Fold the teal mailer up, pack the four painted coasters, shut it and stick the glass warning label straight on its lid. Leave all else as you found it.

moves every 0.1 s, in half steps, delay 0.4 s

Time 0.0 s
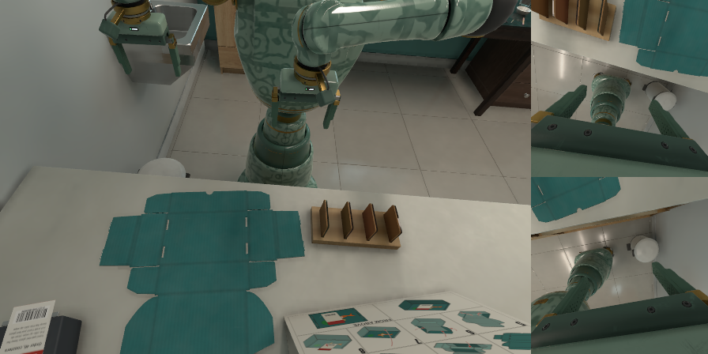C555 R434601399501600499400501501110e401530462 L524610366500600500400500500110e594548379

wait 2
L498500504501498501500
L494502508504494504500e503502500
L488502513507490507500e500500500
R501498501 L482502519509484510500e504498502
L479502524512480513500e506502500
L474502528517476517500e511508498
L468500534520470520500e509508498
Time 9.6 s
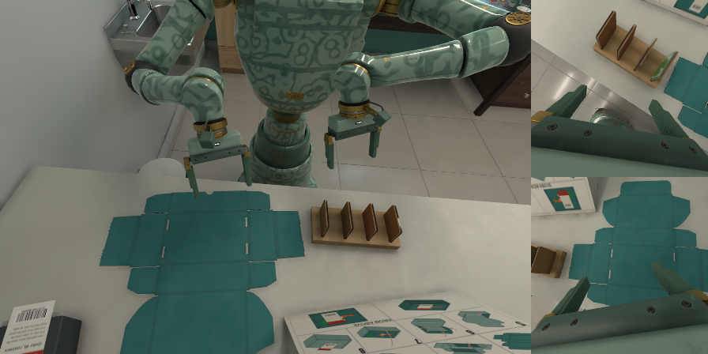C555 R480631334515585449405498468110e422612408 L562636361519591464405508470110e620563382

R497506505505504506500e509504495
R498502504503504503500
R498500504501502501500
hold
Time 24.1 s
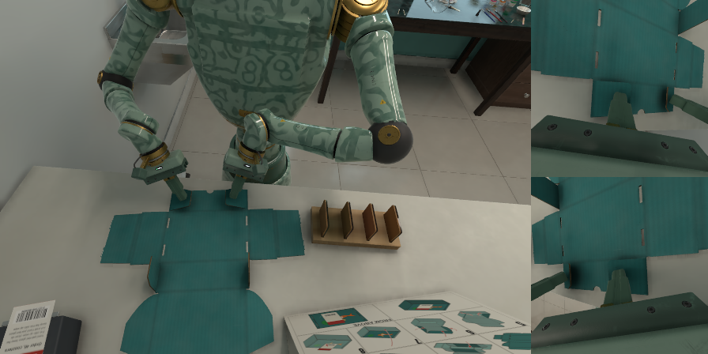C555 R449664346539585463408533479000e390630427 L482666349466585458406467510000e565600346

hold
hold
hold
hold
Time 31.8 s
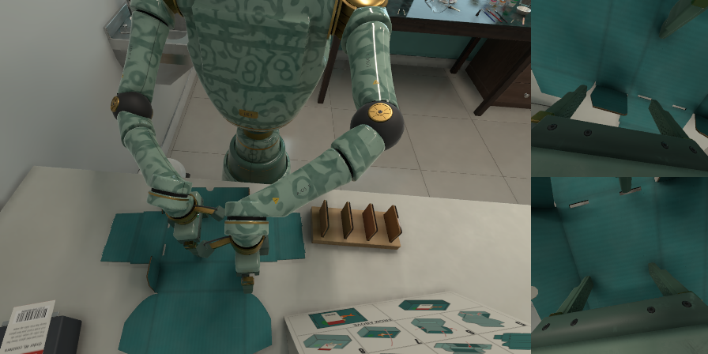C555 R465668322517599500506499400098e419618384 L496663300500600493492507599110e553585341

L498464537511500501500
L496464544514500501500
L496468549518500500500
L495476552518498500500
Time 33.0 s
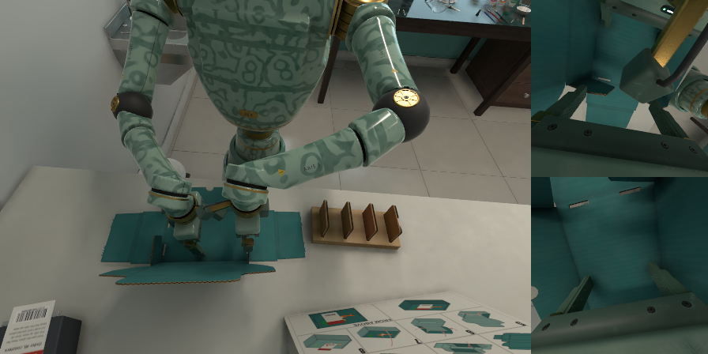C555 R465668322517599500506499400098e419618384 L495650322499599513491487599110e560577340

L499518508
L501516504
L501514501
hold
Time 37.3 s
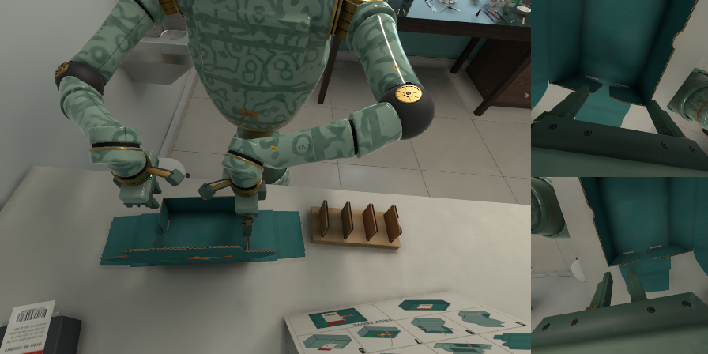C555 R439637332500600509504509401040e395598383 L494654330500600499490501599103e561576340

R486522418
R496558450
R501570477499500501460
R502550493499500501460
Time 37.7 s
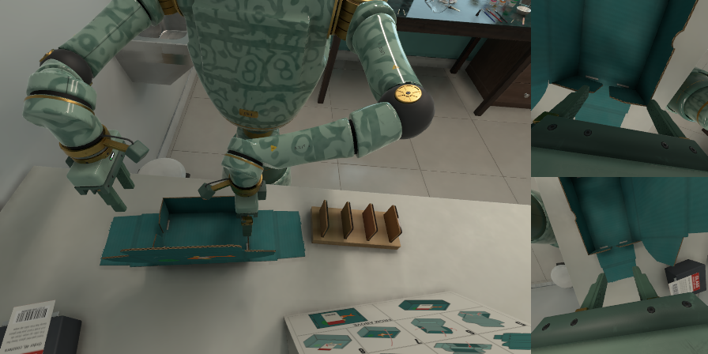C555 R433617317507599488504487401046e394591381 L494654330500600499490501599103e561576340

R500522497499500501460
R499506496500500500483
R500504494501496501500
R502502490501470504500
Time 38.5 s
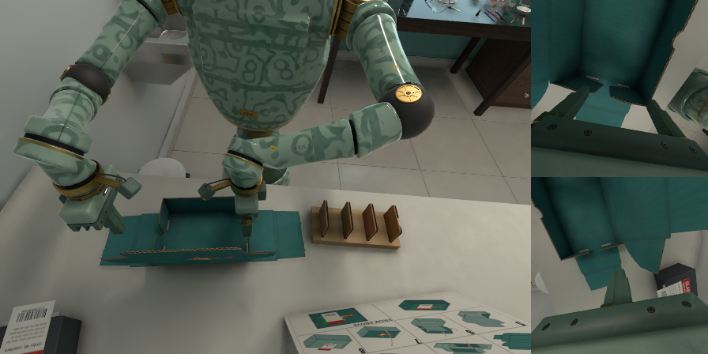C555 R431627306508599485505484401000e402597378 L494653330500600499490501599102e561575340

R505502488498474504534
hold
hold
hold
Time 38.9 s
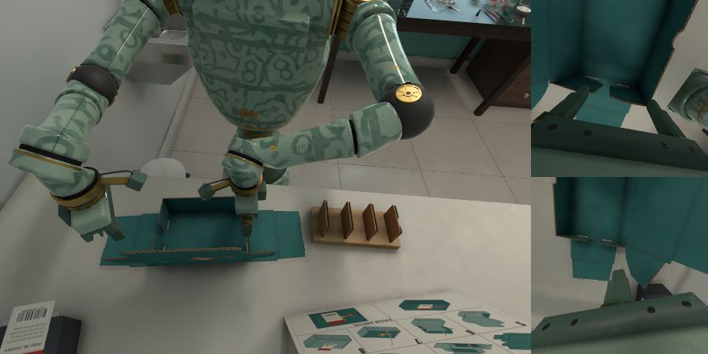C555 R433627302507599488551486415000e409595374 L494653330500600499490501599102e561575340

R492500494500504500500
R462490491502528496500
R427484490501556492497
R415498503501570489500
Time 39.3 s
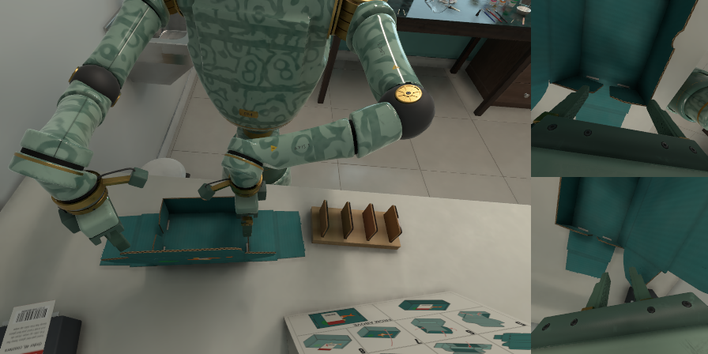C555 R434627301506599488561487422034e410595374 L494653330500600499490501599102e561575340

R422520521499574487495
R439536528499578487500
R452542527499580487495
R462544523499580487500
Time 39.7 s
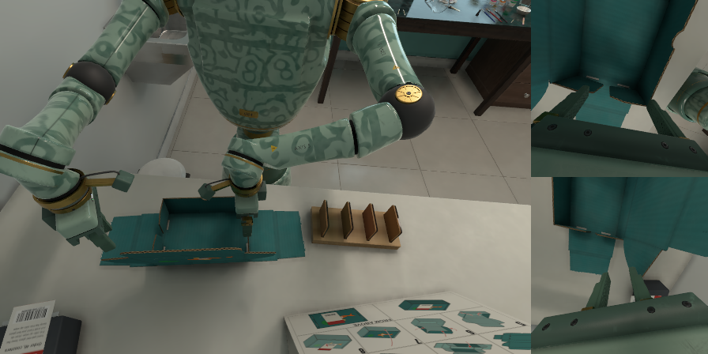C555 R426625301507599487543485411031e406593375 L494653330500600499490501599102e561575340

R468546521501580486494e473536542
R471548518500578484500
R473552518501580486495
R475554517499580487500
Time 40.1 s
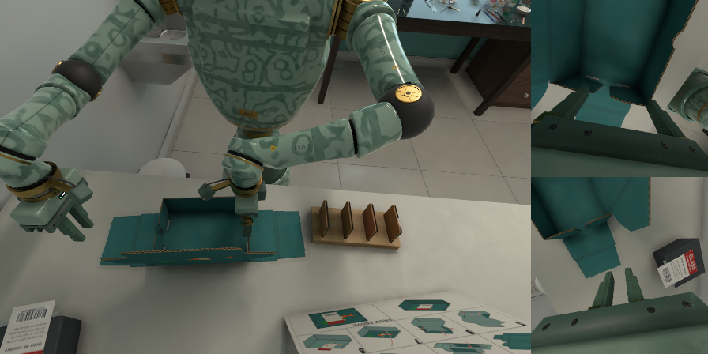C555 R412630306508598482486483402021e395599384 L494653330500600499490501599102e561575340

R478560514499580487497
R478568514499578487500
R481574512499576487495
R485574508499560490500
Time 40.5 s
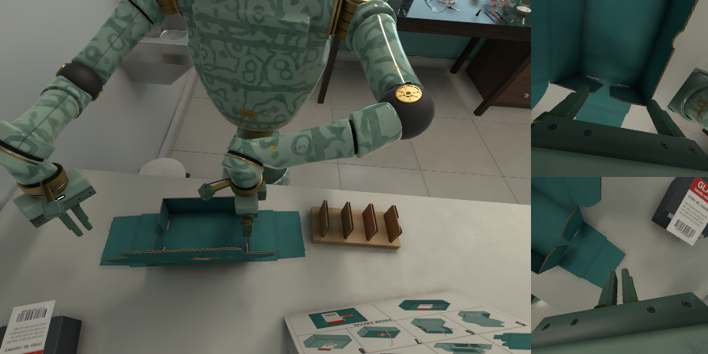C555 R405640311507597477432488428010e389606392 L494653330500600499490501599102e561575340

R490568501499538493500
R496544498499518496500
R500518497501506499500
hold
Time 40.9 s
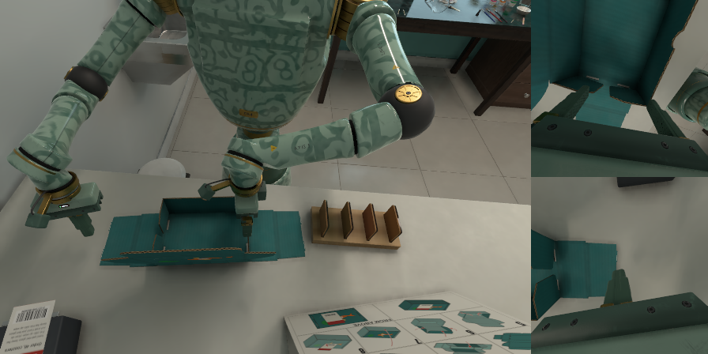C555 R401654315502597474403497478000e388612399 L494653330500600499490501599102e561575340

hold
hold
hold
hold
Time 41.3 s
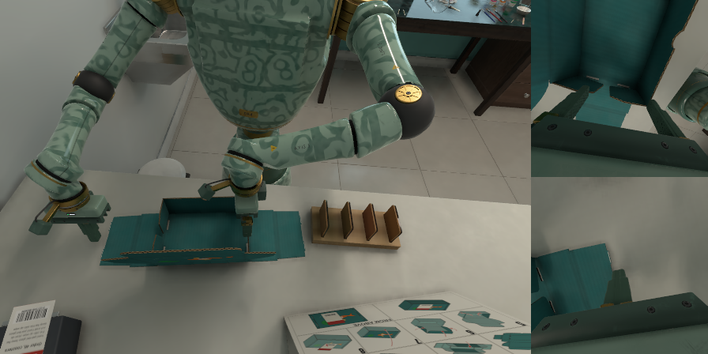C555 R400663315501597474400500496000e389616401 L494653330500600499490501599102e561575340

hold
R499502496500500500500
R498504494
R499504493
hold
R499502496
hold
R500500497
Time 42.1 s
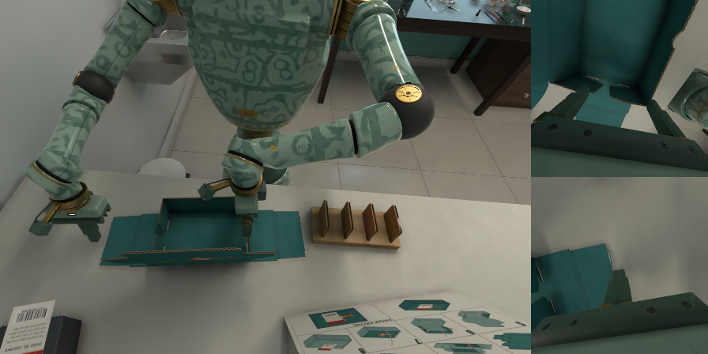C555 R400663315501597474400500496000e390616401 L494653330500600499490501599102e561575340

R507474502
R515440508500496500500
R527426516504474502500
R541432522510448505500
R548448524514434506500
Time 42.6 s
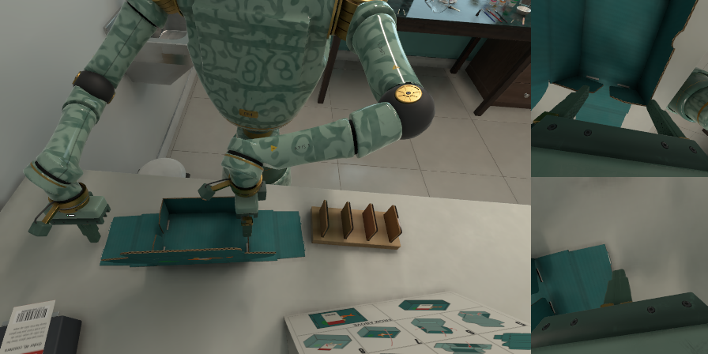C555 R400663315501597474400500496000e390616401 L494653330500600499490501599102e561575340

R548462524514430506500
R547472523514430506500e508486479
R548480521514428506500e514490477
R550486520514428506500
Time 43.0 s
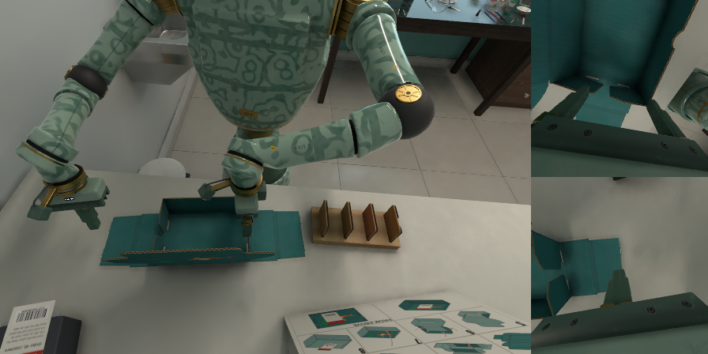C555 R405649319504597476403498477000e386612400 L494653330500600499490501599102e561575340

R548490518514430506500
R548496518514430506500
R551500519514430506500
R558512520514432506500
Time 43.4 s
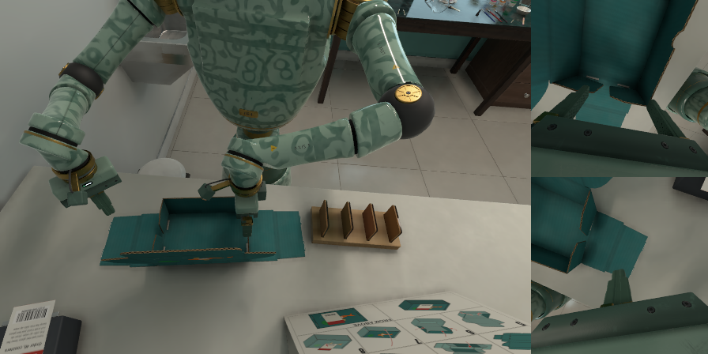C555 R415642325507599488427497432000e387608396 L494653330500600499490501599102e561575340

R564526518512434505500
R556542512508452503500 L502530490492496499500
R541554507505476503500 L502524493494494500500
R523546501504492502500 L500518494494494500500
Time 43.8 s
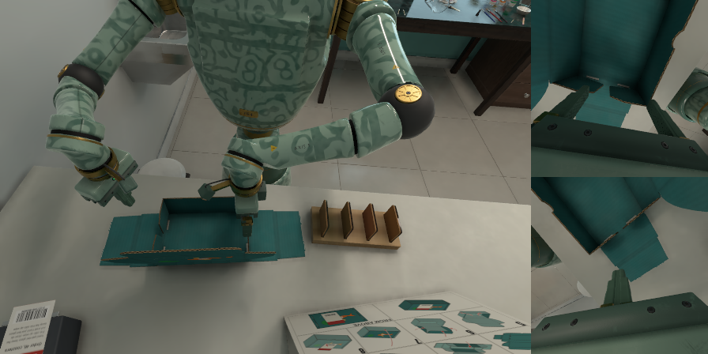C555 R426640330505600500471501404000e390606391 L494653330500600499490501599102e561575340

R509526498503498500500 L500512494497496500500
R502512496 L499506499507496502500
L499500501515498502500
R500504494503502500500 L501500507513500502500
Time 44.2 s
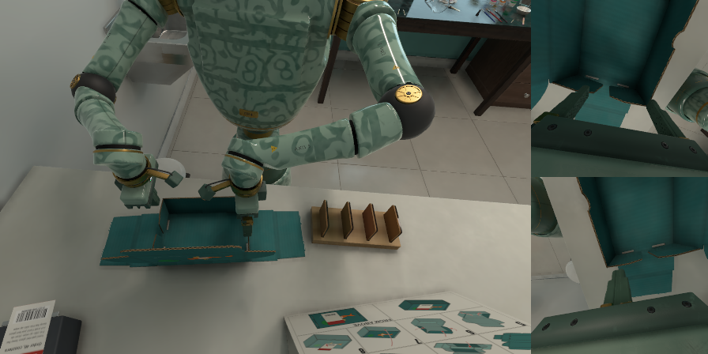C555 R438648333499600507506507400000e398610388 L494654330500600500489500599102e561575340

R499508490 L499508511507500502500
R501512486506500500500 L499518514497500500500
R501514486508500501500 L499524514490500498500
R499512490 L499524508487500498500
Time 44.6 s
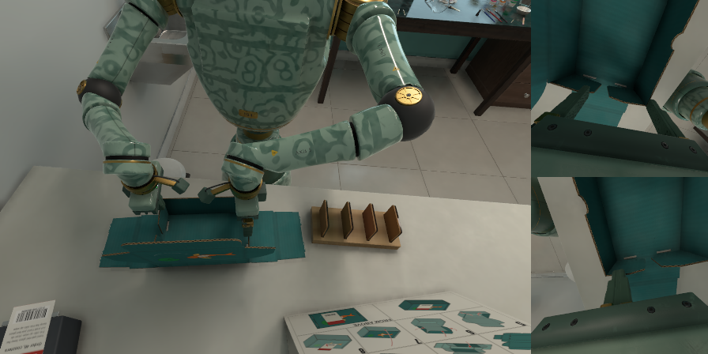C555 R439652333499600508507508401000e400611388 L494653330499600505487494599101e561576340

L500522497485500498491
L501518492487500498500
L502514493494500500491
L502510493
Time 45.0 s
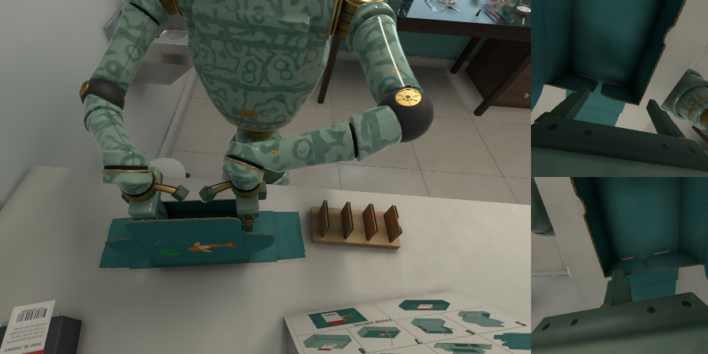C555 R439653330499599513507513401000e403610385 L494655333499600504487496599101e561577340

L502506493503500500497
hold
L500506497
hold
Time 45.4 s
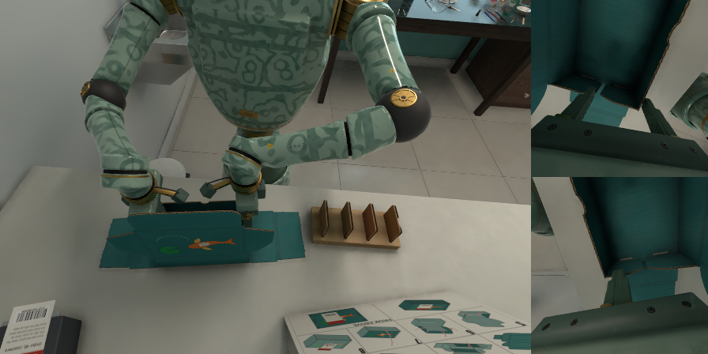C555 R439653330499599513507513401000e404610385 L494658332501600494487506599082e560577340

hold
L502510496500500500496
R499504501 L500512494
R500484503 L500512497503500500500
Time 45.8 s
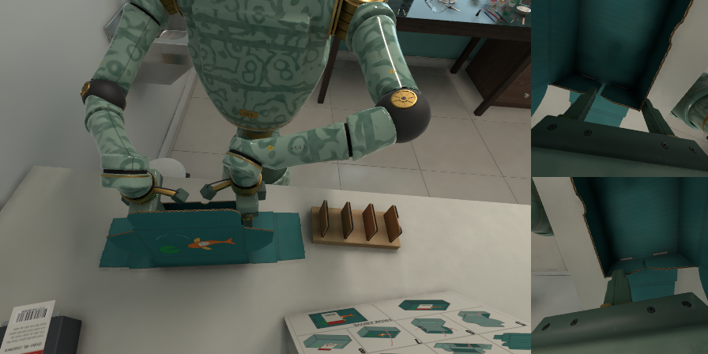C555 R439653330499599513507513401000e404610385 L494658331501600494487506599078e560577340

R499456501500500500512 L500512497
R494420490496500498500
R487396479490500495540e459420481
R479386465479500492529e458426489
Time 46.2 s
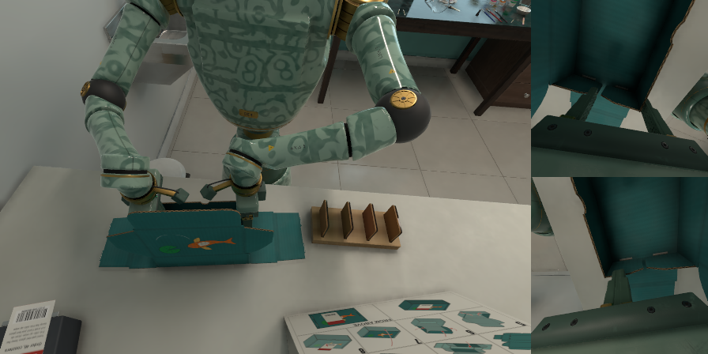C555 R439653330499599513507513401000e404610385 L494658331501600493487507599075e560577340

R471390446471502491506e473450497
R467404420469502490500e501472489
R469430402471500491500
R479478404482500495500
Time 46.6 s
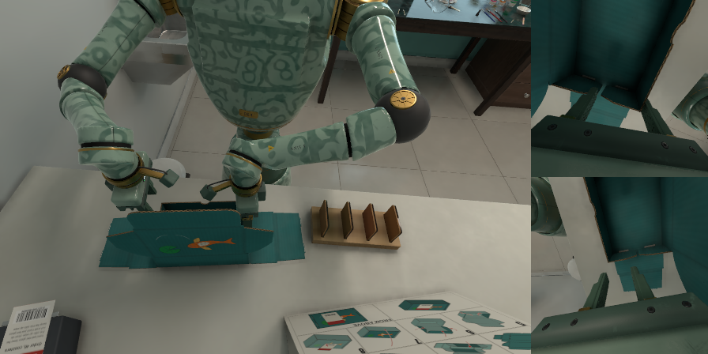C555 R438635327501600507507507401041e398599382 L494658330501600494487506599075e560577340

R488520420
R497556454
R501570483499500501460
R502550496499500501460
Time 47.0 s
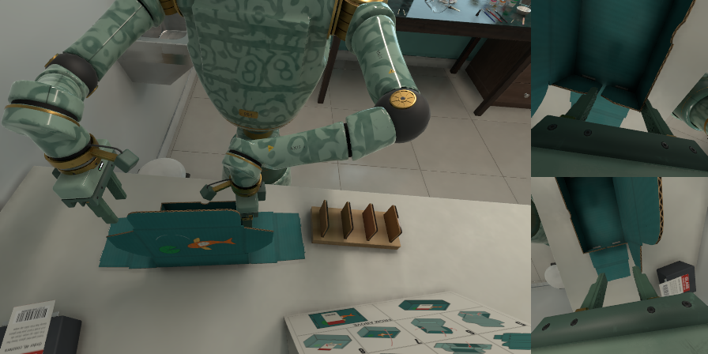C555 R431617310508599486507485401046e397592379 L494658330501600493487507599075e560577340

R501520499499500501474
hold
R501504499499494501500
R503504492500470506500
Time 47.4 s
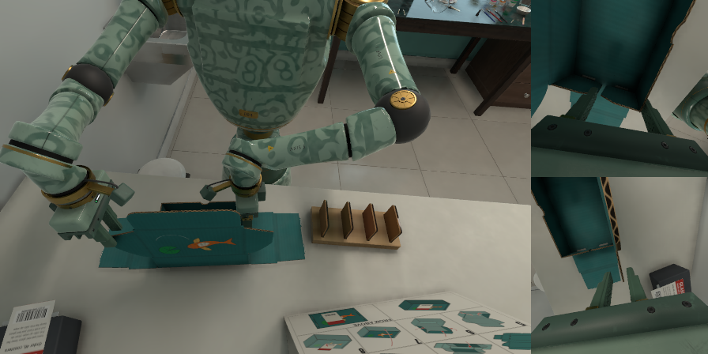C555 R431627302508599485506485401011e405595376 L494658330501600493487507599075e560577340

R506504486499442508500
R511502479499428511500
R514502477502428511500
R512504484502448509500
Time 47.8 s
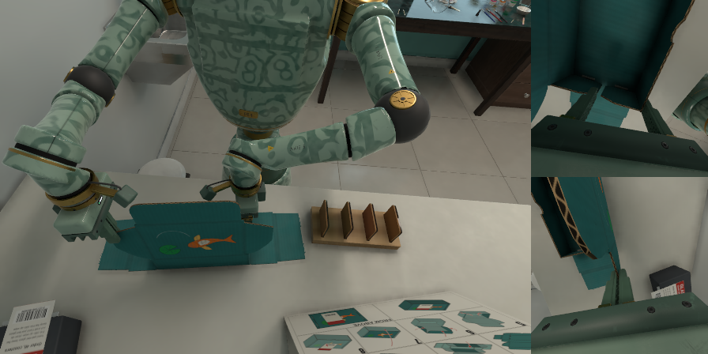C555 R431628302508599485511484402002e405596376 L494658330501600493487507599075e560577340

R507506493501472504532
R504506499501488501500
hold
hold
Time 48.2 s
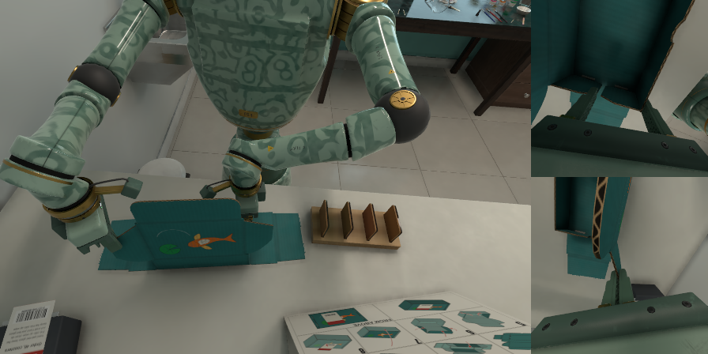C555 R433627298507599488556486418002e411593373 L494658330501600493487507599075e560577340

R493498498500504500500
R461488495500528497500
R427482493501556492497
R417496506499570487500
